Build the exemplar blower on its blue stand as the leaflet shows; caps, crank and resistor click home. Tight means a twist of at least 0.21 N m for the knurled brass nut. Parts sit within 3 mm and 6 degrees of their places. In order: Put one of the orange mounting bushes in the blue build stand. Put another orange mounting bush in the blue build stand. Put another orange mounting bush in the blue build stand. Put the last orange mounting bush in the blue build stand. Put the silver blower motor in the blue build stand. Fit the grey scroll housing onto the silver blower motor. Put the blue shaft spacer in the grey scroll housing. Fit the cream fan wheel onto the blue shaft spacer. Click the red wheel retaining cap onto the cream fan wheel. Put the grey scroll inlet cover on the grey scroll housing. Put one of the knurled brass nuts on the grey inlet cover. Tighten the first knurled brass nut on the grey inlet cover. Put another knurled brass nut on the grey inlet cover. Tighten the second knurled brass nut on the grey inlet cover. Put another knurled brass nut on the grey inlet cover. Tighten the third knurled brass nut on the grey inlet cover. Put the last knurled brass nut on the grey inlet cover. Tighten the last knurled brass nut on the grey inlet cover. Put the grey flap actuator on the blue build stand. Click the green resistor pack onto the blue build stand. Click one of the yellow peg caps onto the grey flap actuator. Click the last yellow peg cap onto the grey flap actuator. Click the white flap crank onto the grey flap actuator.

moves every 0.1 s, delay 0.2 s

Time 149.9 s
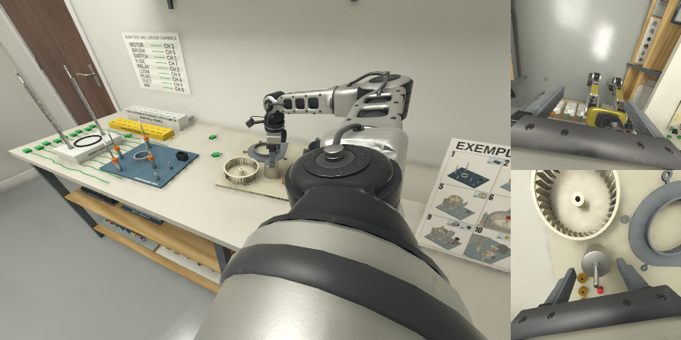C538 R516602394500600500506500600074e563527342 L425513217500600500540500592110e434478149 E434538

R500508500
hold
R500500500
hold
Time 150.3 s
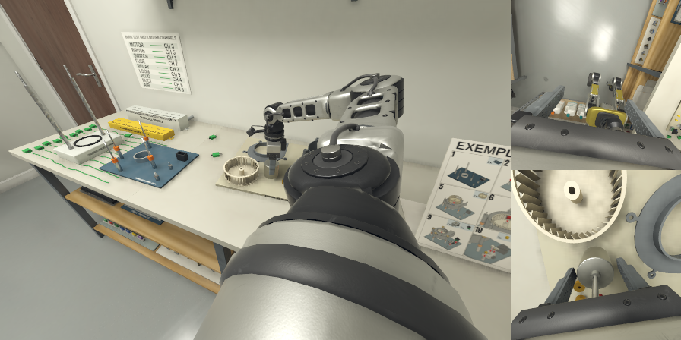C538 R516608395500600500505500600074e561528343 L425513217500600500540500592110e434478149 E434538

R500499500500501500460
R500500500500501500460
R500500500500500500460
R500500500500499500490
R500500500500500500490
